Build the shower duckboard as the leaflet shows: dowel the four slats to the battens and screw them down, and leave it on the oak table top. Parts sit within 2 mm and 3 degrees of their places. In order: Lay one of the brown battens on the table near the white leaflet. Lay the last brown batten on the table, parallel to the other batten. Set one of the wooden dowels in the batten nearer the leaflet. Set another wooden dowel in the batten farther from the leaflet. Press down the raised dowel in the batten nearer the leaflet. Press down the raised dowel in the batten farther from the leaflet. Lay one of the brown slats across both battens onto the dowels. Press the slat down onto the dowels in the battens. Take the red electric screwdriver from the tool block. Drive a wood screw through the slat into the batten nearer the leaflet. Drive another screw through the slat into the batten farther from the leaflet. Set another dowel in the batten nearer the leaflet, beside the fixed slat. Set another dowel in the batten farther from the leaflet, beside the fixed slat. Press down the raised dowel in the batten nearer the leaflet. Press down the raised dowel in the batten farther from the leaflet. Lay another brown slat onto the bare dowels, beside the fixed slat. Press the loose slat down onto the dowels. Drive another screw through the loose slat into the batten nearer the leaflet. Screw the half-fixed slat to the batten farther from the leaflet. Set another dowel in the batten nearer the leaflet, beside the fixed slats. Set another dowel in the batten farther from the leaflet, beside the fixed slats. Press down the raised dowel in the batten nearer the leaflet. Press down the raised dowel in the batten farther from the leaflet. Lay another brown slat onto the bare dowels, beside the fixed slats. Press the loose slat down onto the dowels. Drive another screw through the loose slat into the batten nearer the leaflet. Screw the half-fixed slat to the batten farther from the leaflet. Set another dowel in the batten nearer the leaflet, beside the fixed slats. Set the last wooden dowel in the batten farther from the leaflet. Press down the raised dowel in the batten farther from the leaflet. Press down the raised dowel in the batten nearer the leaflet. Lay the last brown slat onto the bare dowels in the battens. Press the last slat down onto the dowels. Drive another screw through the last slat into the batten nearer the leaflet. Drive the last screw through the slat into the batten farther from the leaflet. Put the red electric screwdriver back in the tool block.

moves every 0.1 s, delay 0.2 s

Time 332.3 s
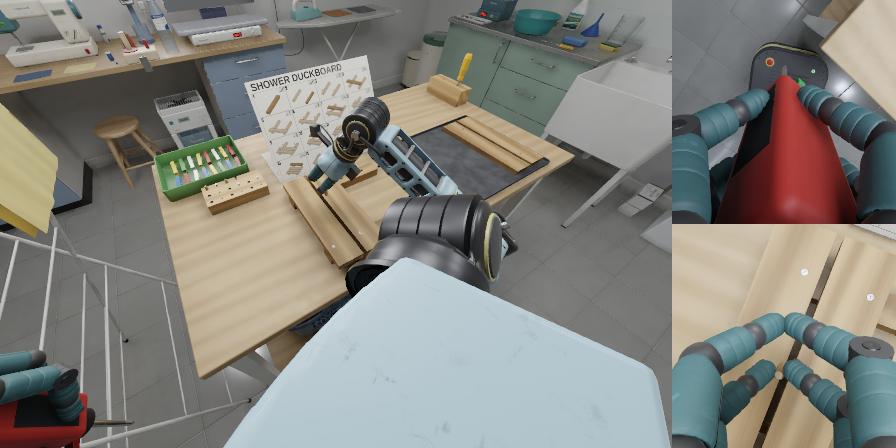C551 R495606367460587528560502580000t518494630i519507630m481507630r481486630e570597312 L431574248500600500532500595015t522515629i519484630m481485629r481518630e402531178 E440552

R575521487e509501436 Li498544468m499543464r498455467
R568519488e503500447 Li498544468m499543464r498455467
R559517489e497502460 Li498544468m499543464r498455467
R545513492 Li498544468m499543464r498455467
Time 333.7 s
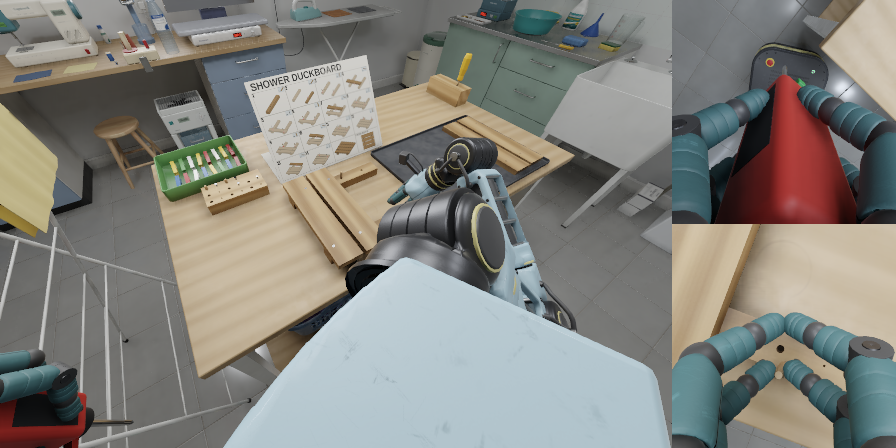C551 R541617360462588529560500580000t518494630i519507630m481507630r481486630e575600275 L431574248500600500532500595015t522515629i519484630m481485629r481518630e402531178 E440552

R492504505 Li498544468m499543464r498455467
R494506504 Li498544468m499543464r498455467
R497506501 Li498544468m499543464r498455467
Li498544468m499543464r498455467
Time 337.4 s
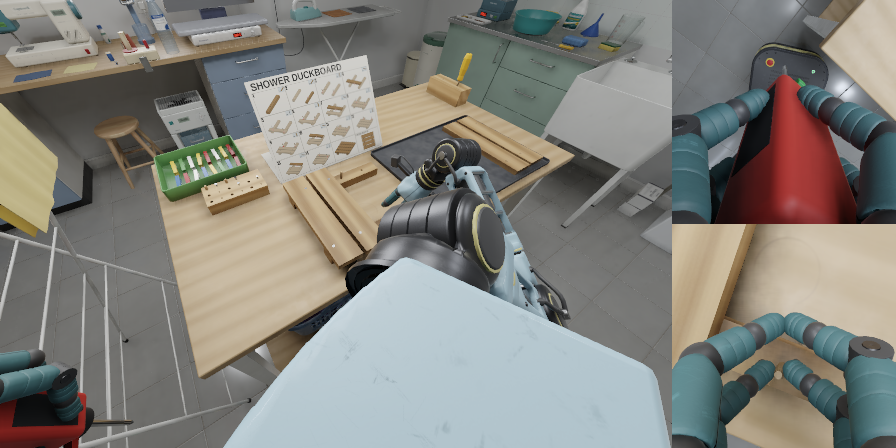C551 R538623362461590520560509579000t518494630i519507630m481506630r481486630e576599281 L431574248500600500532500595015t522515628i519484630m481485629r481518630e402531178 E440552

Li498544467m499543463r498455467
Li498544467m498543463r498455467
Li498544467m498543463r498455467
Li498544467m498543463r498455467
R501498499 Li498544467m498543463r498455467
R501495499 Li498544467m498543463r498455467
R501493499 Li498544467m498543463r498455467
R501491499i500497499m500497499 Li498544467m498543463r498455467
R501490498t500501499i500498499m500498499r500502499 Li498544467m498543463r498455467
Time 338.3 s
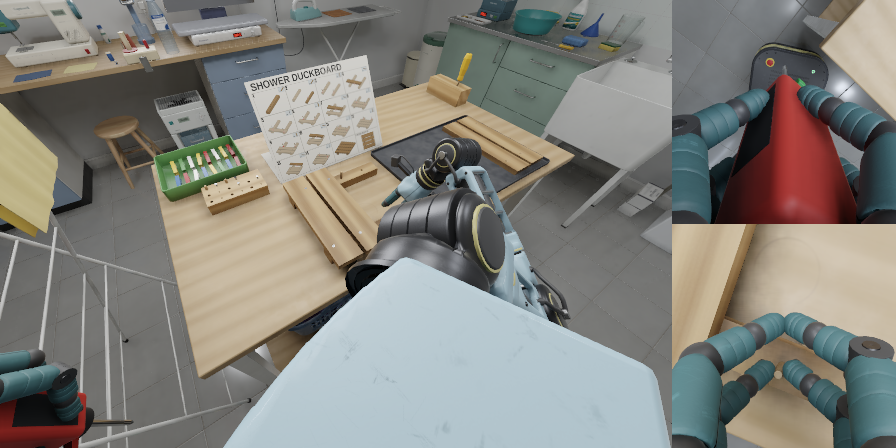C551 R538623362461590520560509579000t518494630i519507630m481506630r481486630e576599281 L431574248500600500532500595015t522515628i519484630m481485629r481518630e402531178 E440552

R501491498t500501500r500501500e499501503 Li498544467m498543463r498455467
R500494499i500499500m500501501 Li498544467m498543463r498455467
Rt500501500m500501501r500499501 Li498544467m498543463r498455467
Rt500503500i500497500m500500501r500502501 Li498544467m498543463r498455467
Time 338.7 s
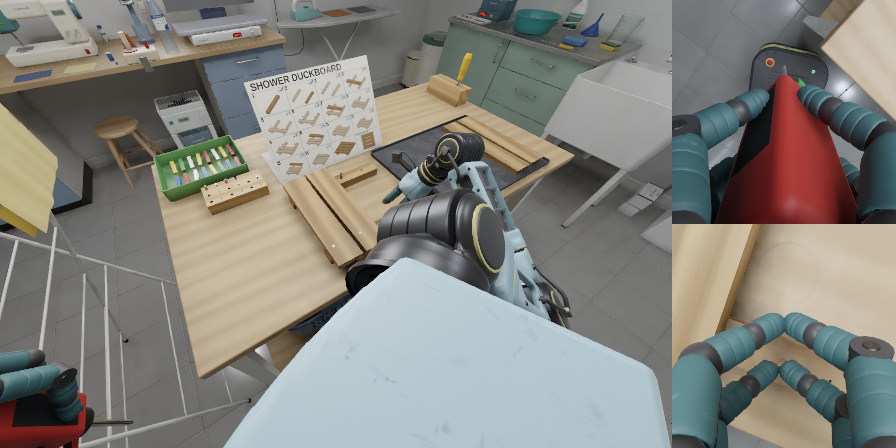C551 R538620362461590520560509579000t518493631i519507630m481504629r481488630e576599282 L431574248500600500532500595015t522515628i519484630m481485629r481518630e402531178 E440552

Ri500496500m500499501 Li498544467m498543463r498455467
Rt500502500r500503501 Li498544467m498543463r498455467
R501494498t500491500i500508500m500510501r500496501 Li498544467m498543463r498455467
R501484498r500496500 Li498544467m498543463r498455467
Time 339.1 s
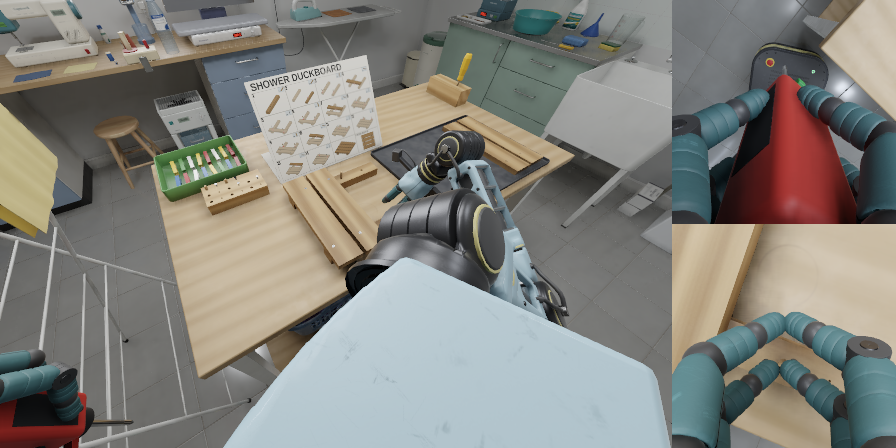C551 R538619362461590520560509579000t518494632i519507632m481504631r481489631e576599283 L431574248500600500532500595015t522515628i519484630m481485629r481518630e402531178 E440552

R501473499m500509500 Li498544467m498543463r498455467
R501466499 Li498544467m498543463r498455467
R501463499500500501500 Li498544467m498543463r498455467
R501462499e514481515 Li498544467m498543463r498455467
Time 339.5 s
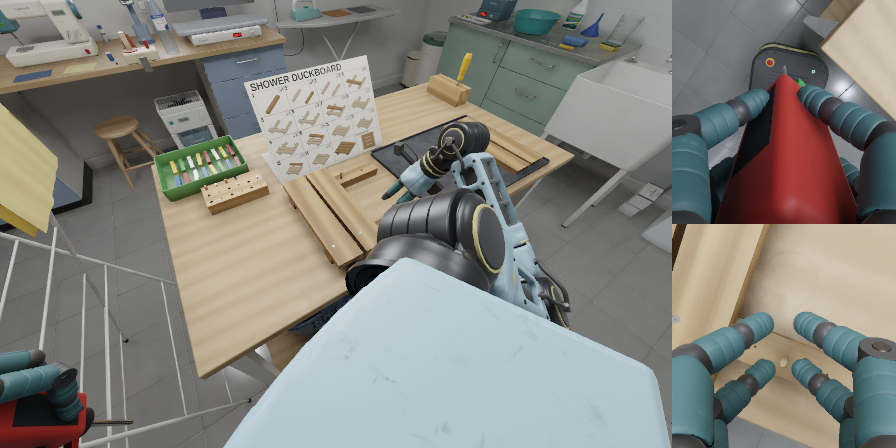C551 R538612362461590520560508579013t518485631i519515632m481514631r481486631e578598286 L431574248500600500532500595015t522515628i519484630m481485629r481518630e402531178 E440552

R500462499e515479516 Li498544467m498543463r498455467
R500461499 Li498544467m498543463r498455467
R500462499 Li498544467m498543463r498455467
R501462499 Li498544467m498543463r498455467
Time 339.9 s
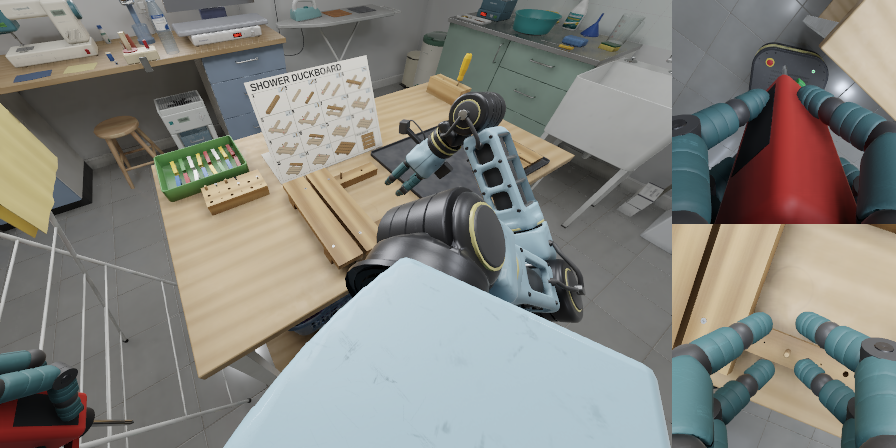C551 R538600362460590520560509579014t518485631i519515632m481515631r481485631e581593290 L431574248500600500532500595015t522515628i519484630m481485629r481518630e402531178 E440552

R500466499 Li498544467m498543463r498455467
R500472499 Li498544467m498543463r498455467
R501480498 Li498544467m498543463r498455467
R501489498 Li498544467m498543463r498455467
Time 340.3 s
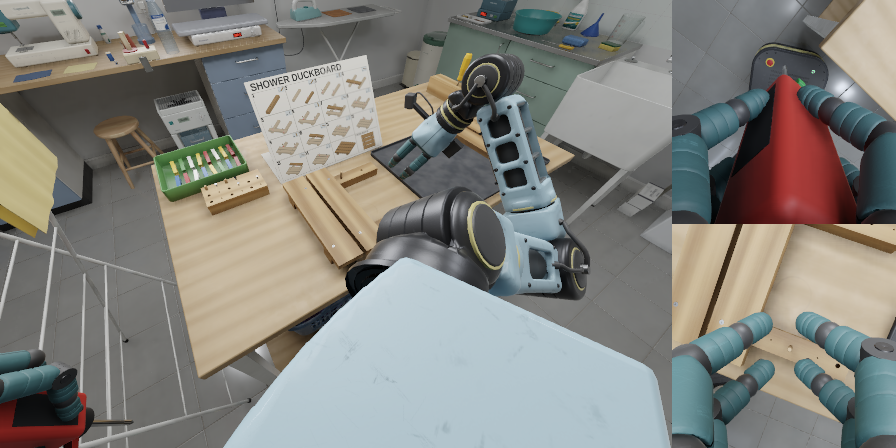C551 R538586362460589520560509579014t518485631i519515632m481515631r481485631e584587298 L431574248500600500532500595015t522515628i519484630m481485629r481518630e402531178 E440552

Li498544467m498543463r498455467
Li498544467m498543463r498455467
Li498544467m498543463r498455467
Li498544467m498543463r498455467
R500499499 Li498544467m498543463r498455467
R496500499500499501500 Li498544467m498543463r498455467
R488502499499498502500e495504507 Li498544467m498543463r498455467
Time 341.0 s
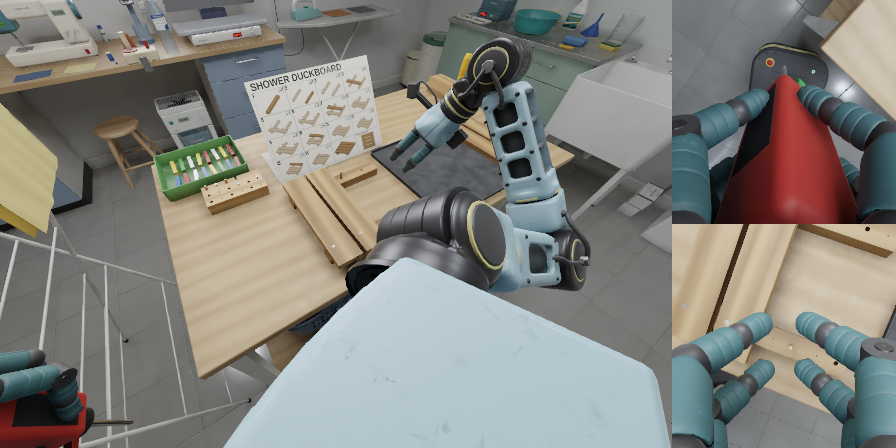C551 R538584362460589520560509579014t518485631i519515632m481515631r481485631e584586300 L431574248500600500532500595015t522515628i519484630m481485629r481518630e402531178 E440552

R477503499498495504500e491508512 Li498544467m498543463r498455467
R466504498497493506500e487510518 Li498544467m498543463r498455467
R455504497496490507500e483512524 Li498544467m498543463r498455467
R445502495495487508500e478513529 Li498544467m498543463r498455467
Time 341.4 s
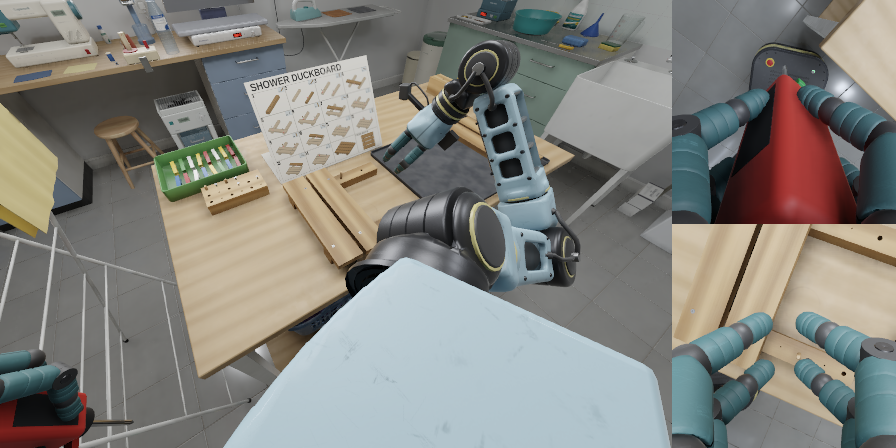C551 R531585362456588516556513582014t518485631i519515632m481515631r481485631e581588304 L431574248500600500532500595015t522515628i519484630m481485629r481518630e402531178 E440552

R436498491495484509500e473512535 Li498544467m498543463r498455467
R430494487496482509500e468510538 Li498544467m498543463r498455467
R426490481496481507500e464506542 Li498544467m498543463r498455467
R426485475497480505500e461501544 Li498544467m498543463r498455467
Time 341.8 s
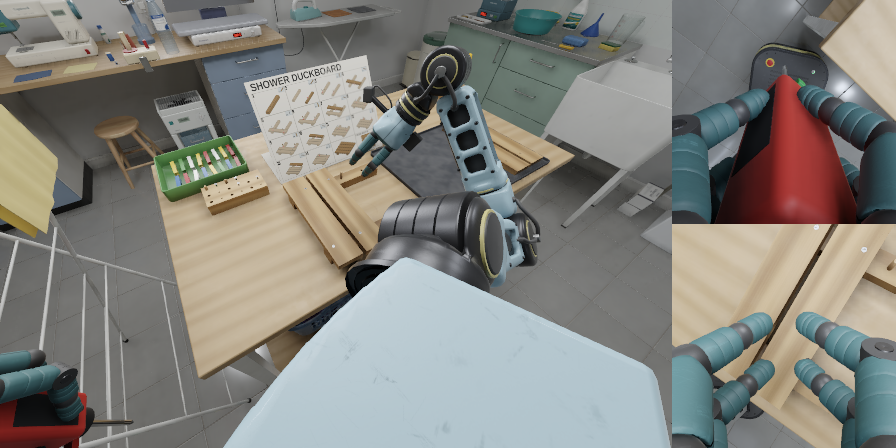C551 R509585360446584502539523589014t518485631i519515632m481515631r481485631e573592315 L431574248500600500532500595015t522515628i519484630m481485629r481518630e402531178 E440552

R428481469499479503500e459494545 Li498544467m498543463r498455467
R433479464501480500500e459487544 Li498544467m498543463r498455467
R441479461503481497500e460478542 Li498544467m498543463r498455467
R451480461505484494500e463470539 Li498544467m498543463r498455467
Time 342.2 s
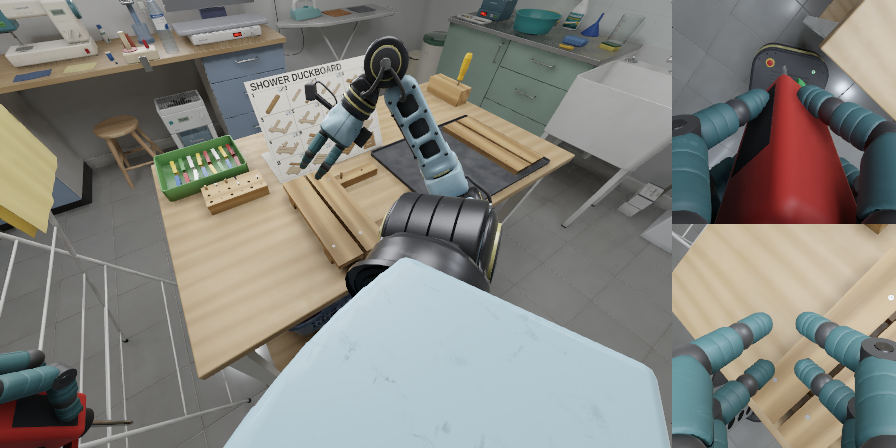C551 R484580350445582486515526595014t518485631i519515632m481515631r481485631e559590331 L431574248500600499532501595015t522515628i519484630m481485629r481518630e402531178 E440552

R462483463506487491500e468465534 Li498544467m498543463r498455467
R473488468508491488500e474460530 Li498544467m498543463r498455467
R483493476509496486500e481456524 Li498544467m498543463r498455467
R493498485509501485500e490455518 Li498544467m498543463r498455467
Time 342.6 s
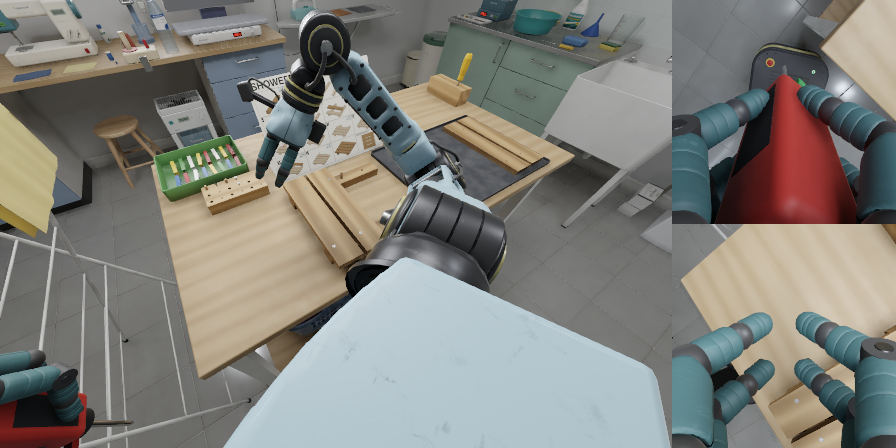C551 R470575338456588483502520598014t518485631i519515632m481515631r481485631e550582342 L431574248500600499532501595015t522515628i519484630m481485629r481518630e403531178 E440552

R502500494509506485500e497454512 Li498544467m498543463r498455467
R511503502509511486500e506457506 Li498544468m498543463r498455468
R518505509508515486500e513460502 Li498544468m498543463r498455468
R524506513506518487500e519464497 Li498544467m498543463r498455467e500500499
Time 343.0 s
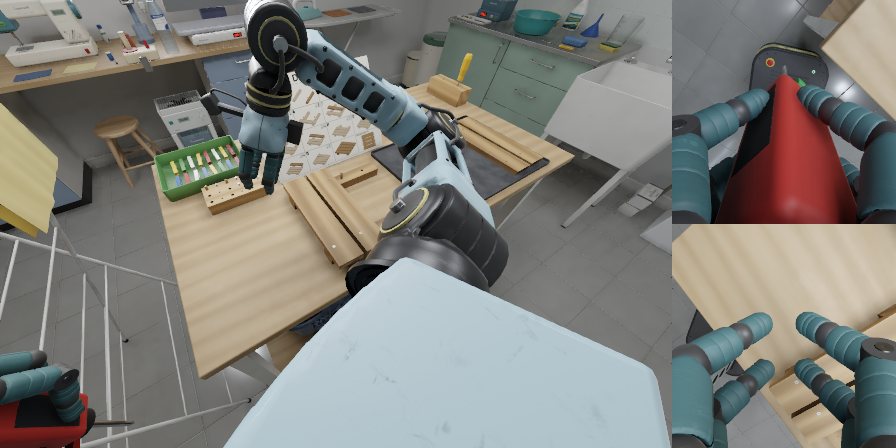C551 R468575334476597497508506599014t518485631i519515632m481515631r481485631e545562350 L431574248500600499532500595015t522515628i519484630m481485629r481518630e403531178 E440552

R527507516504520489500e523471493 Li498544467m498543463r498455467
R530507517502522491500e525478490 Li498544468m498543463r498455468
R531508516500522492500e525484490 Li498544468m498543463r498455468
R530508513498521494500e525487488 Li498544468m498543463r498455468
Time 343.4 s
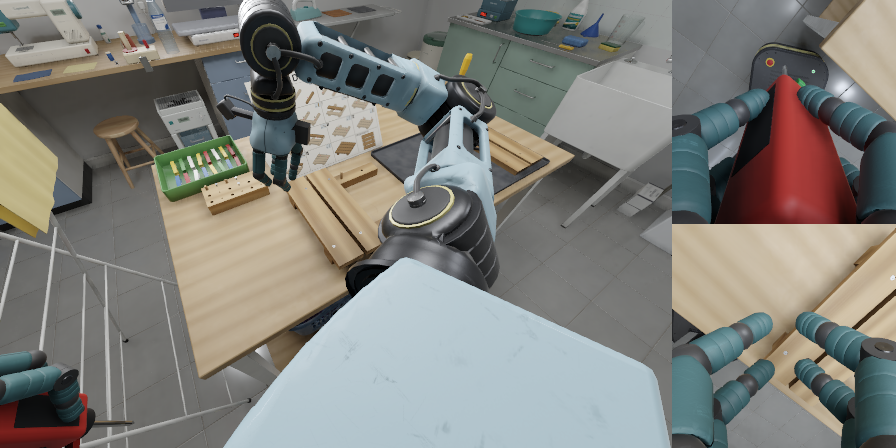C551 R476577339489599506528498596014t518485631i519515632m481515631r481485631e551552349 L431574248500600500532500595015t522515628i519484630m481485629r481518630e403531178 E440552

R528509511497519495500e523492488 Li498544468m498543463r498455468
R525509508497518497500e520498489 Li498544468m498543463r498455468
R522508505497516498500e516506492 Li498544468m498543463r498455468
R517507503497513498500e512508494 Li498544468m498543463r498455468
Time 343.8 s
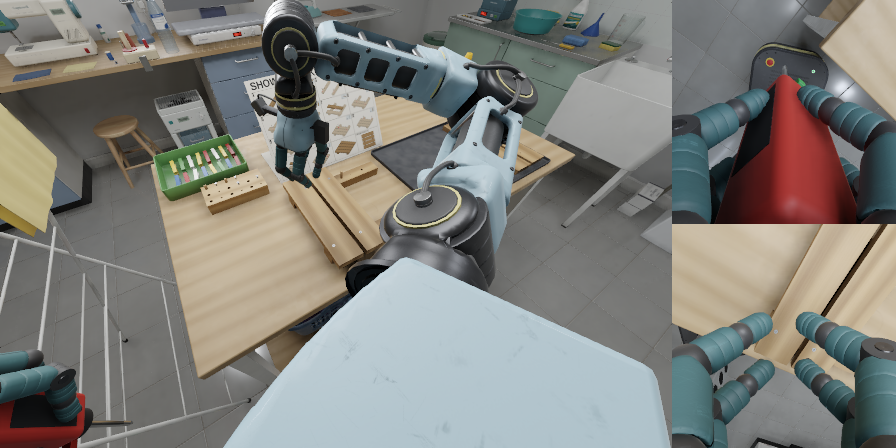C551 R487580345498600504553497584014t518485631i519515632m481515631r481485631e562546343 L431573248500600500532500595015t522515628i519484630m481485629r481518630e403531178 E440552

R514506501497510499500e509506495 Li498544468m498543463r498455468
R510505500497507499500e505505497 Li498544468m498543463r498455468
R506503499 Li498544468m498543463r498455468
Li498544468m498543463r498455468
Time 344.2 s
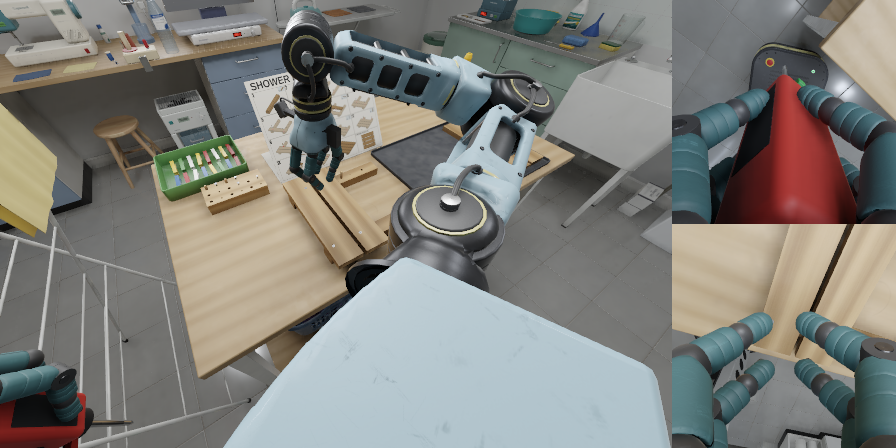C551 R492583346500600501565500576014t518485631i519515632m481515631r481485631e566549340 L431574248500600500532500595015t522515628i519484630m481485629r481518630e402531178 E440552

Li498544468m498543463r498455468
Li498544468m498543463r498455468
Li498544468m498543463r498455468
Li498544468m498543463r498455468
Li498544468m498543463r498455468 E503500
Li498544468m498543463r498455468 E521500
Li498544468m498543463r498455468 E550500
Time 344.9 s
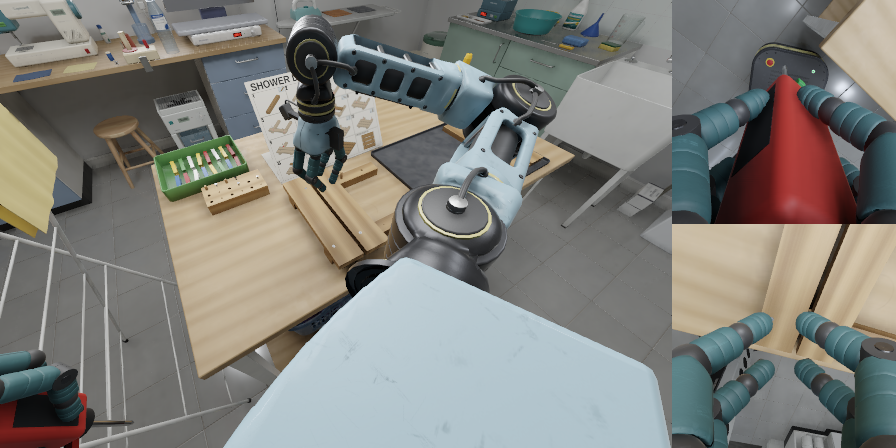C551 R493584346500600500566500576014t518485631i519515632m481515631r481485631e567549340 L431574248500600500532500595015t522515628i519484630m481485629r481518630e403531178 E440552

Li498544468m498543463r498455468 E579500
Li498544468m498543463r498455468 E591500
Li498544468m498543463r498455468 E581500
Li498544468m498543463r498455468 E552500
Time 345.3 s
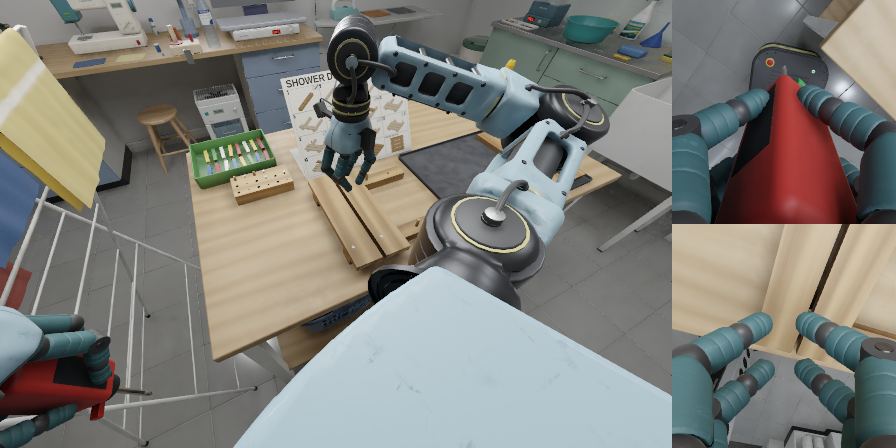C551 R518584345500600500580500559014t518485631i519515632m481515631r481485631e589549323 L436574263500600500552500586015t522515628i519484630m481485629r481518630e393531201 E453552

Li498544468m498543463r498455468
Li498544468m498543463r498455468
Li498544468m498543463r498455468
Li498544468m498543463r498455468
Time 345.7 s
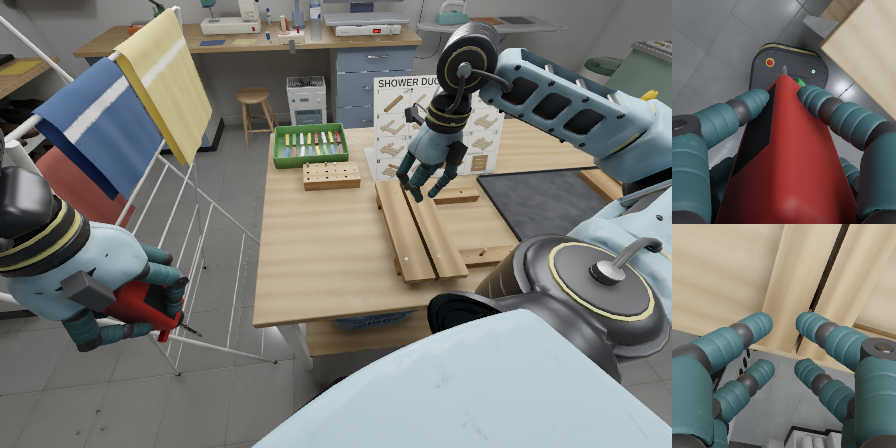C551 R543584338500600500592500540014t518485631i519515632m481515631r481485631e607549301 L445574277500600500569500572015t522515628i519484630m481485629r481518630e389531226 E466552

Li498544468m498543463r498455468
Li498544468m498543463r498455468
L497499497i498544468m498543463r498455468
L489498491i498544468m498543463r498455468
L478498483i498544468m498543463r498455468
L465498474i498544468m498543463r498455468
